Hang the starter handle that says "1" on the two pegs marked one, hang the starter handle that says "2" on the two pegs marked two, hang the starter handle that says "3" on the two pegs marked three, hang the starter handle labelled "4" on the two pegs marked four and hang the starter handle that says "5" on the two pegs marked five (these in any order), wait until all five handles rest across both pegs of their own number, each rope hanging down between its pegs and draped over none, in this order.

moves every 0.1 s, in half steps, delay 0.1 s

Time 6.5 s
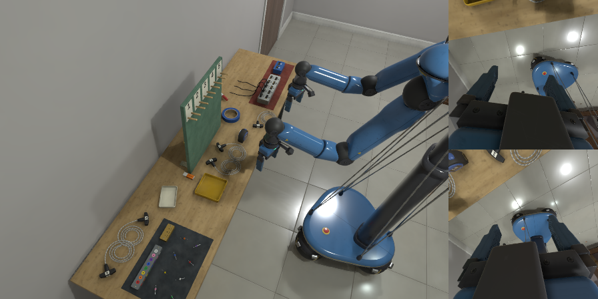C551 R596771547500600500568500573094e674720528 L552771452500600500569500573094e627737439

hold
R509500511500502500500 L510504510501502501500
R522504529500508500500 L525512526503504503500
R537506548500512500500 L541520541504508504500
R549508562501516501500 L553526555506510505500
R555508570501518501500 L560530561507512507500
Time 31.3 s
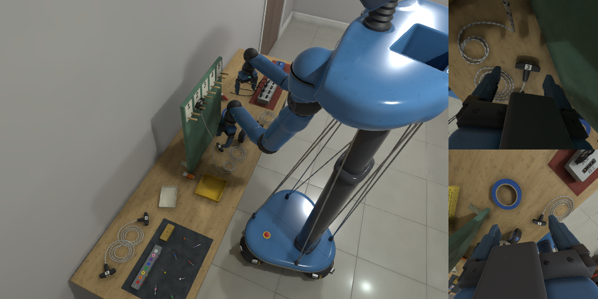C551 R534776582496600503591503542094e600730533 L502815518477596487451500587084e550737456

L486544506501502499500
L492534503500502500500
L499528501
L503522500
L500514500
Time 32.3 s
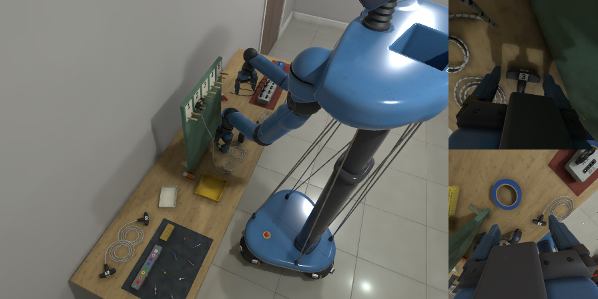C551 R534776582496600503591503542094e600730533 L500826519477597487452500588084e546735462

L500500500500500500460
L500500500500500500460
L500500500500500500460
L500500500500500500490
L500500500500500500490
L500498500500500500490
hold
L500500500
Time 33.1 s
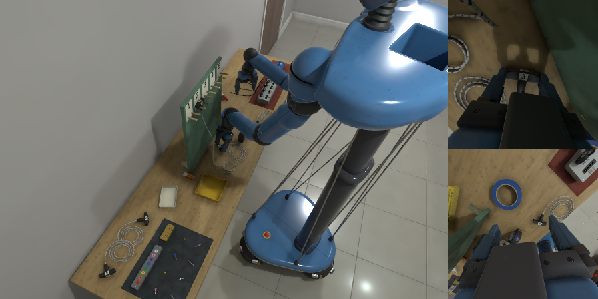C551 R534776582496600503591503542094e600730533 L500826519477597487452500588064e546735462

hold
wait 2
L508482497
L515462495
L521446492500502503500
L524434489497504506500
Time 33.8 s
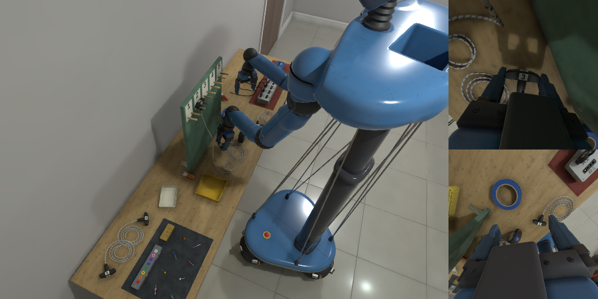C551 R534776582496600503591503542094e600730533 L503818518476596488453499588064e550737456

L525422485496506513500
L525412485497510521500
L518414487495514528500
L511420491494514533500
L505422494496514534500
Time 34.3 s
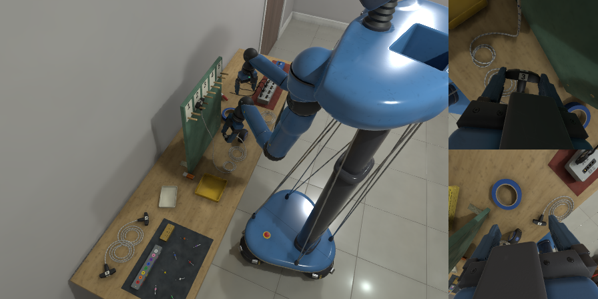C551 R534776582496600503591503542094e600730533 L509796515455589489463493593064e559742445

L504420496496514534500
L504412493498514534500
L505402491498514534500
L507396490498512534500
L505390488501510534500
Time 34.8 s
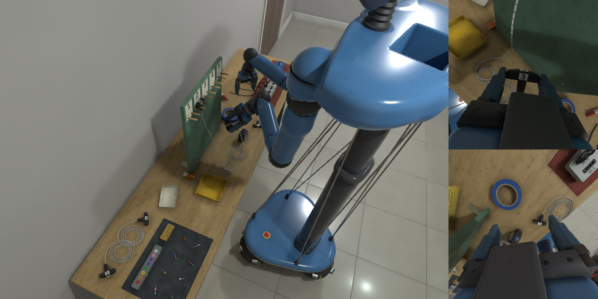C551 R534776582496600503591503542094e600730533 L510770513429570495479485597064e563743437

L502388489501510534500
L500388489501512534500
L498388490504512534500
L495388493504514534500
L494388495503514535500
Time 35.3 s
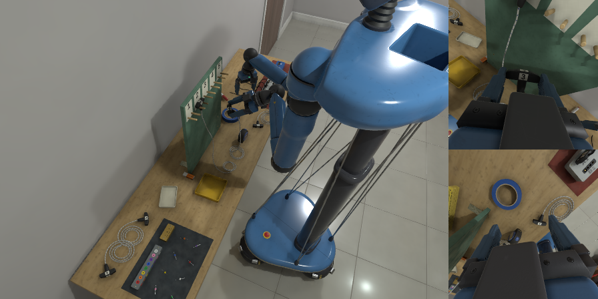C551 R534776582496600503591503542094e600730533 L510740510411545507497479598064e564743432

L493390496503514535500
L494394497503514535500
L496396499501514537500
L498396496499514537500
L501396493499512537500
